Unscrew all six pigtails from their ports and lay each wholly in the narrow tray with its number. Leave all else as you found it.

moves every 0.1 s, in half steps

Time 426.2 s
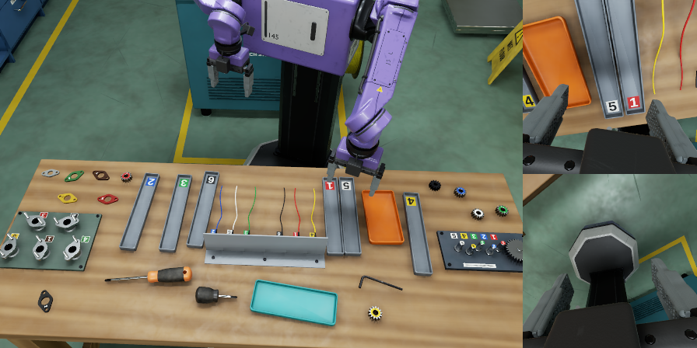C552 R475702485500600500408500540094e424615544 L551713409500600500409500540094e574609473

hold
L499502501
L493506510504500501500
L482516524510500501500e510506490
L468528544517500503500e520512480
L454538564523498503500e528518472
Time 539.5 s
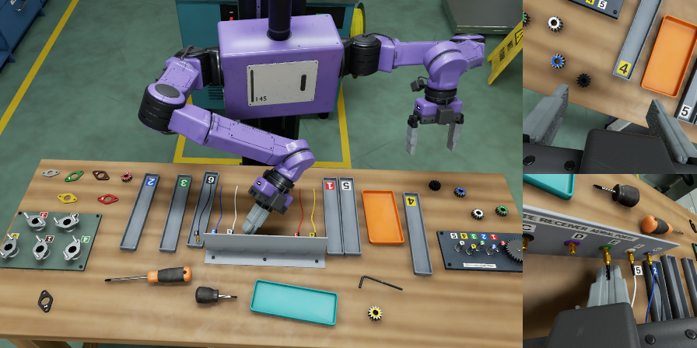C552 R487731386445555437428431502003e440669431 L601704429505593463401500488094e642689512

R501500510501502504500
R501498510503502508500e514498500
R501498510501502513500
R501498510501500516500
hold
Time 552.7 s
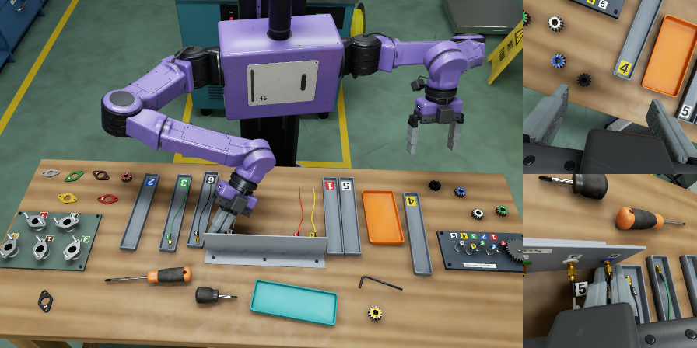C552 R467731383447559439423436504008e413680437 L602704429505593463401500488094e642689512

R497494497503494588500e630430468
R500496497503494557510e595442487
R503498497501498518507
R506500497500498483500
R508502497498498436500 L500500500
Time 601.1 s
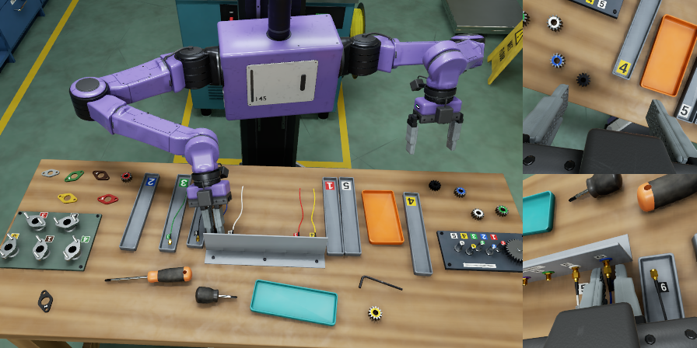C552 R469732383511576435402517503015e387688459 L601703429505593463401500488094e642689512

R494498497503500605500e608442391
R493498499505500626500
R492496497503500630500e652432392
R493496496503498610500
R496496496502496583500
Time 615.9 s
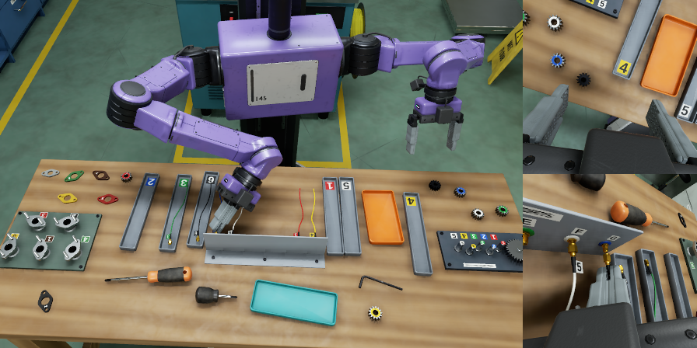C552 R467731388445555437428430502003e420672436 L601704429505593463401500488094e642689512

hold
hold
R501490504500502497500
R501480510503504494500e492494506
R501458513506506486500
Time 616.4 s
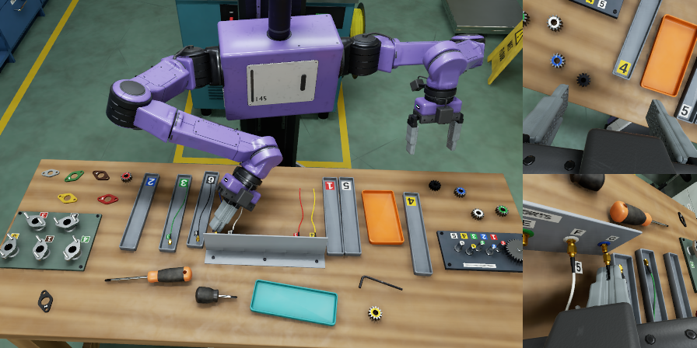C552 R467730389445556438428431503003e419671436 L601704429505593463401500488094e642689512

R500438514510510479500
R497418511513512470500
R492408511515514465500e456470538
R470410507517516460500e437484547
R445420507517516460500e421500554
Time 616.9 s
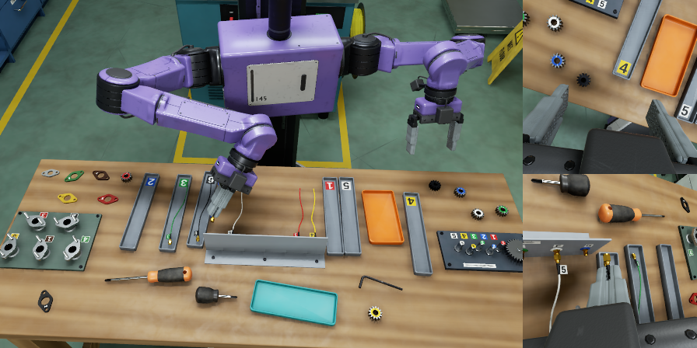C552 R466716391452570447416446503003e412666442 L601704429505593463401500488094e642689512

R414438505517516463500e406520564
R393456503515516465500e401534571
R377474502514514469500e403548575
R371488502513512473500e410552580
R368498502510512476500e420560578
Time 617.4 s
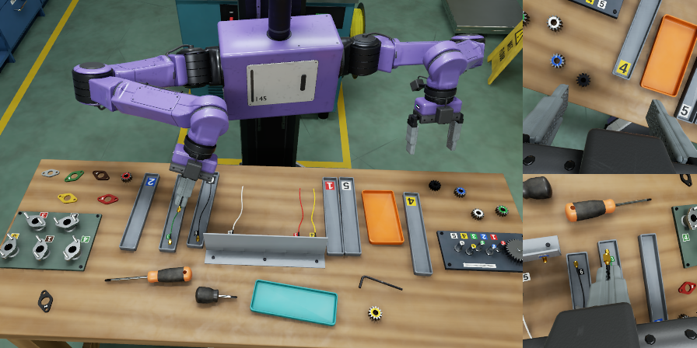C552 R447707391466585459406466507003e393672456 L601704429505593463401500488094e642689512

R368506499510510479500
R368516496510510479500
R373526492508510480500
R392536489508508483500
R415542486504508487500
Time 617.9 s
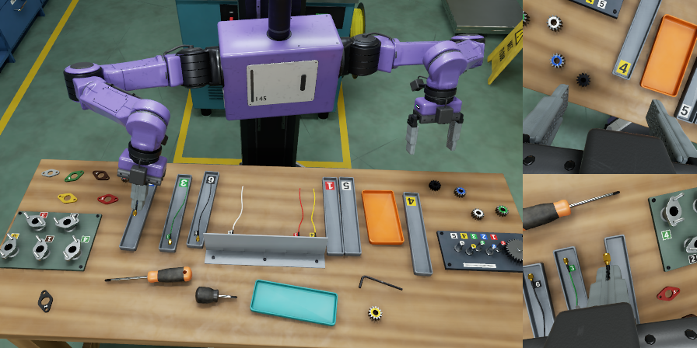C552 R422710390476591466403479512003e382683469 L601704429505593463401500488094e642689512

R446540486503504492500
R470532487
R489522492
R496512496
hold
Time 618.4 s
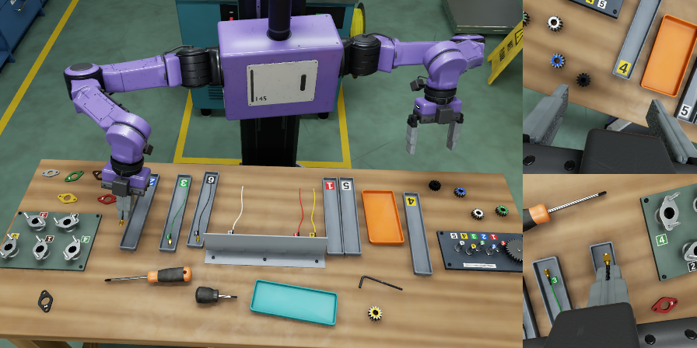C552 R415716388479592468402483513003e380686472 L601704429505593463401500488094e642689512

hold
hold
R500510503
R497522506
R497542506
R497556506
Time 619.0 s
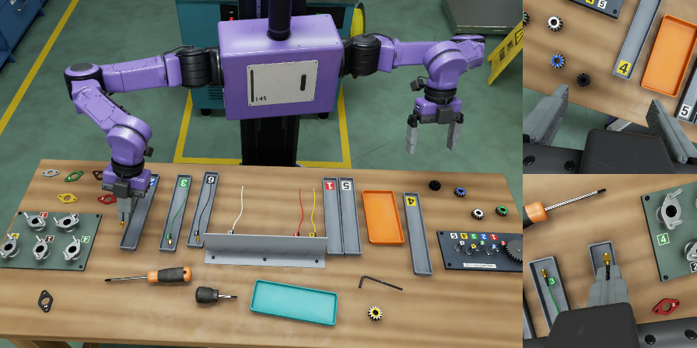C552 R415719389479592468402483513003e380687473 L601704429505593463401500488094e642689512

R499568504500496500500
R500572503500492500500
R501568501500488500500
R500560500500486500500
R500546500500486500500
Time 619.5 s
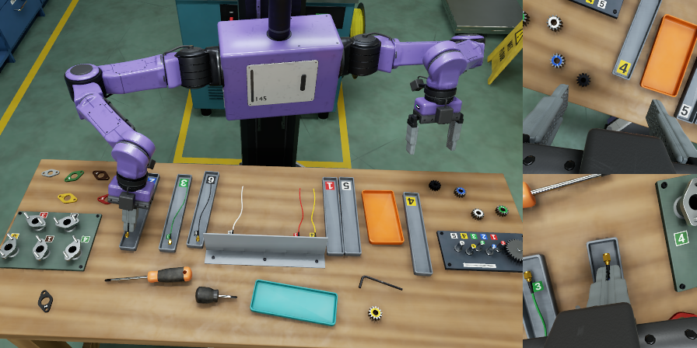C552 R415732389481592467402482508003e378690476 L601704429505593463401500488094e642689512

R500534500500488500500
hold
R500510500500496500510
R500504500500498500506
hold
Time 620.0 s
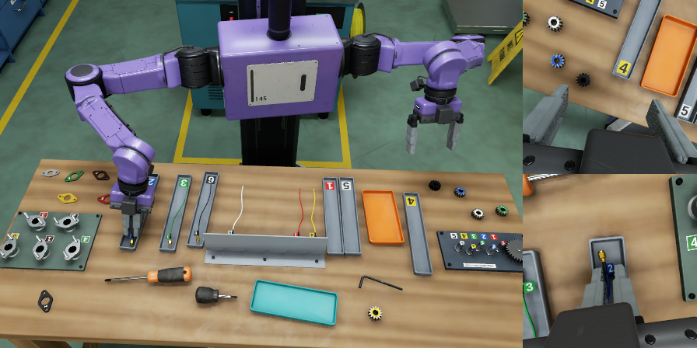C552 R415736389482592466402482503011e378691477 L601704429505593463401500488094e642689512

hold
hold
hold
hold
R500486500 L491500489500496500492
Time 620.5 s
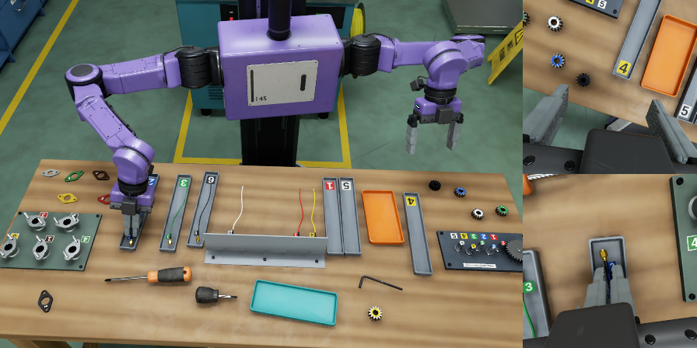C552 R415736389483592466402482503008e378691477 L601704429505593463401500488094e642689512

R500468500 L479502473500492500469
R500434500 L456504445499484499500
R500404500 L436508420497476500476
R501380501 L419510400496470499500
R507372504500500497508 L412510393496466499483
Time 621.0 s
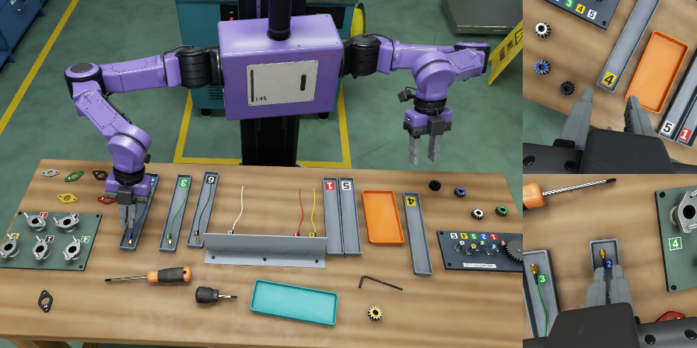C552 R415724389483592466402483503008e378689476 L593705419509593463403500477039e640686497

R526384523500496494500 L413510397496468499500
R550402544500490489511 L422508408494472500495
R572428566499486484500 L440508430494478500500e452486415
R589450580497482480508 L457504449494484500500
R591470582497482480500 L476502470
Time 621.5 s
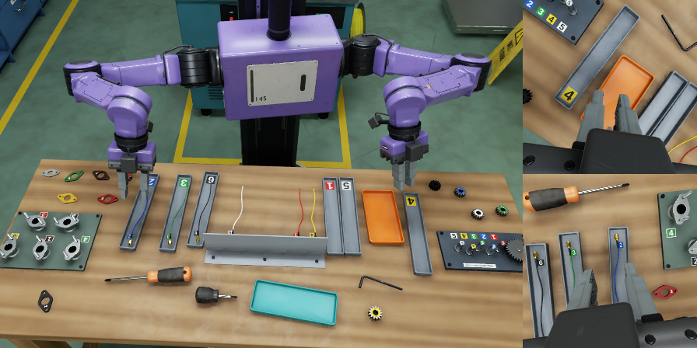C552 R424706397491593464401490497035e379686477 L580706402516592464408500460017e630681476

R587484577497482480503
R568494562499486484500
R548498545500490489500
R530500527501494493500
hold
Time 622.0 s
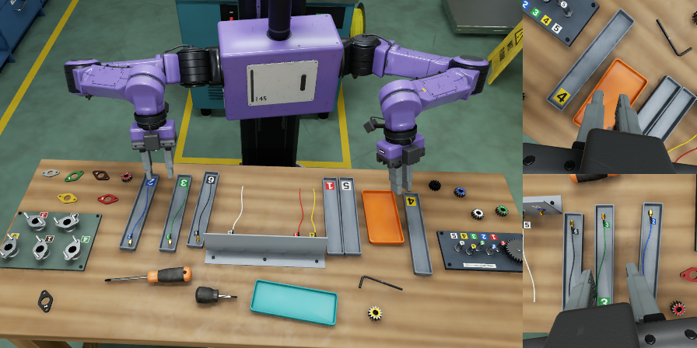C552 R436703408503593462401499489038e377687480 L578706400517591463409500458017e629681474

hold
hold
hold
hold
B498500492
B494500478
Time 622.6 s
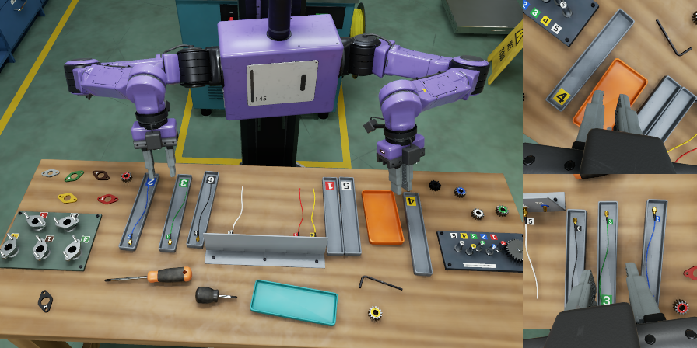C552 R437704409504593463401500488038e377687481 L578706400517591463409500459017e628681474

R497500503 B489500461
L494498503 B485501447
B482501436
R497500503 B479501429
L499500499 B478501426
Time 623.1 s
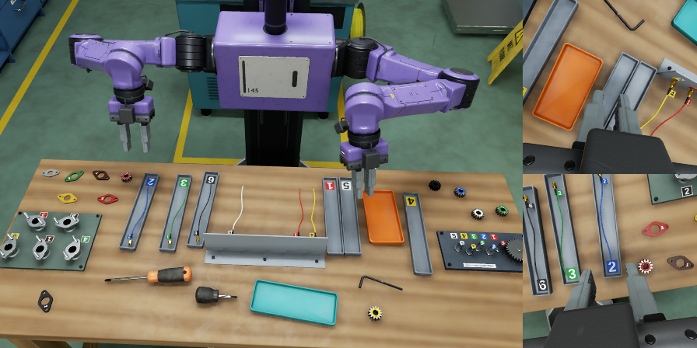C552 R416704433497593463400500507038e371687514 L552707397509591460403500477017e616681459

B479501425
B480501429
B482501437
B486501449
L503500500 B490501464
